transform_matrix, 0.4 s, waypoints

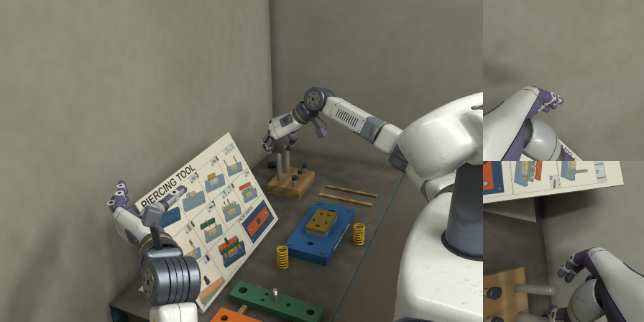R 646 -629 970, 30 -36 -88, 77 64 0, 44, tips 15 17 124, 23 76 126, 6 76 125, -10 40 66, -22 39 59. L 586 46 1196, 28 -95 13, -96 -28 2, 96, tips 15 12 123, 21 -106 124, 4 -106 125, -13 -107 122, -28 -104 102. Base. Camera 43 628 1632, 46 -77 -45, -87 -48 -6
right matrix: -0.566 0.766 0.305 0.646 0.674 0.643 -0.363 -0.629 -0.474 0.000 -0.881 0.970; gripper: 0.044; thumb: 0.015 0.017 0.124; index: 0.023 0.076 0.126; middle: 0.006 0.076 0.125; ring: -0.010 0.040 0.066; little: -0.022 0.039 0.059
left matrix: -0.016 -0.960 0.280 0.586 0.132 -0.280 -0.951 0.046 0.991 0.022 0.131 1.196; gripper: 0.096; thumb: 0.015 0.012 0.123; index: 0.021 -0.106 0.124; middle: 0.004 -0.106 0.125; ring: -0.013 -0.107 0.122; little: -0.028 -0.104 0.102
base: 0.000 0.000 0.000

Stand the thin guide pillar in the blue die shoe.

right matrix: -0.566 0.766 0.305 0.647 0.674 0.643 -0.364 -0.629 -0.474 -0.001 -0.880 0.942; gripper: 0.034; thumb: 0.015 0.022 0.125; index: 0.023 0.071 0.126; middle: 0.006 0.072 0.126; ring: -0.010 0.040 0.065; little: -0.021 0.039 0.058
left matrix: -0.016 -0.960 0.280 0.586 0.132 -0.280 -0.951 0.046 0.991 0.021 0.131 1.196
